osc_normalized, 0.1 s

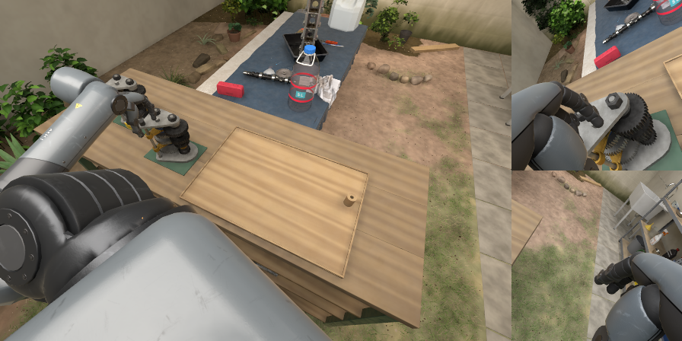R 486 -381 330, 0 0 -100, 100 0 0, 96, tips 17 -13 122, 29 106 123, 6 107 125, -18 107 121. L 249 652 252, 2 0 -100, -81 -59 -2, 39, tips 17 -8 123, 27 -84 125, 6 -44 75, -13 -41 66. Base. Head 43 54. Camera 103 50 719, 43 40 -81, 68 -73 0

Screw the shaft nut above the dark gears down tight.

[0.000, 0.000, 0.000, 0.000, 0.000, 0.000, -1.00, 0.000, 0.000, 0.000, 0.000, 0.000, 0.000, 0.000, 0.000, 0.000, 0.000, 0.000, 0.000, -0.071, -0.027, 0.001, 0.002, 0.007, 0.108, 0.18, 0.000, 0.000, 0.000, 0.000, 0.000, 0.000, 0.000, 0.000, 0.000, 0.000, 0.000, 0.000, 0.000, 0.000, 0.000, 0.000, 0.000]
